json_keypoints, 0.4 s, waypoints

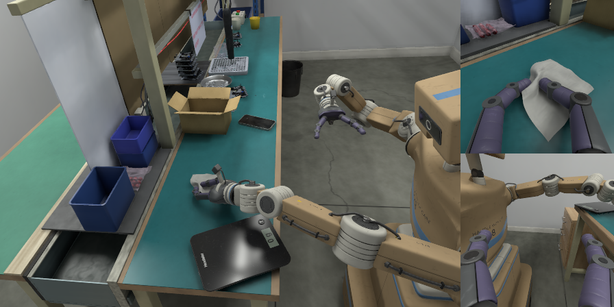R 344 -241 820, -12 99 -7, 99 11 -4, 126, tips 0 -74 146, 0 74 147. L 777 -32 761, 74 -56 -38, -60 -80 1, 10, tips 0 10 146, 0 -16 148. Camera 533 690 1453, 15 -78 -61, -99 -13 -9
{"right": {"points": [358.1, -359.7, 828.1, 271.5, -249.1, 822.7, 416.5, -232.4, 816.9], "thumb": [0.0, -74.4, 146.1], "index": [0.0, 73.6, 146.7]}, "left": {"points": [688.5, 35.2, 806.8, 768.1, -43.5, 761.1, 785.9, -19.6, 760.7], "thumb": [0.0, 10.5, 146.4], "index": [0.0, -15.9, 147.6]}}

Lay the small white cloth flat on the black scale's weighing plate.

{"right": {"points": [357.9, -359.7, 828.3, 271.4, -249.1, 822.8, 416.4, -232.4, 817.1]}, "left": {"points": [687.7, 33.8, 803.2, 769.5, -41.2, 756.3, 781.5, -25.2, 756.0], "thumb": [0.0, 0.9, 145.7], "index": [0.0, -5.4, 146.3]}}
